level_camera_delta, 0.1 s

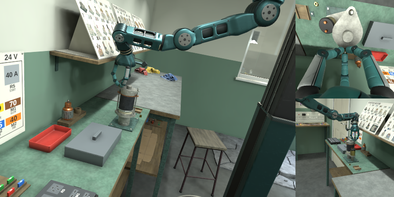R -89 249 932, -7 100 1, -54 -3 -84, 7, tips 0 -10 151, 10 6 152, -11 6 152. Base. Camera 462, 6 31 95, 98 -18 0

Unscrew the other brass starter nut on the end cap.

R499500500503453500508t500520487i472484479m526485480 B500500500
